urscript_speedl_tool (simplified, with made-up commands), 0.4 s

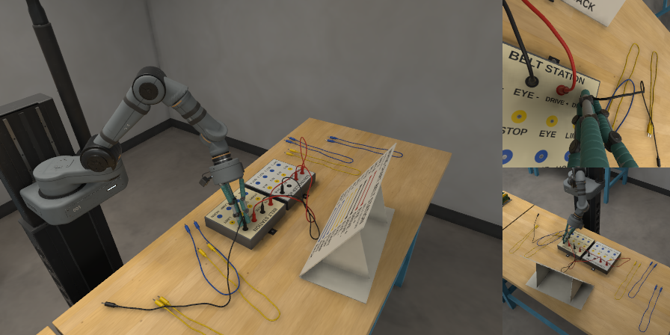R -68 761 819, 27 83 -48, 41 -55 -72, 14. Base. Camera 832, -3 56 83, 100 5 0

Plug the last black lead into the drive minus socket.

speedl(in_tool([-0.002, 0.011, -0.018, 0.01, -0.01, 0.00]), a=5)
rq_move(255)
set_base([0.000, 0.000, 0.000])
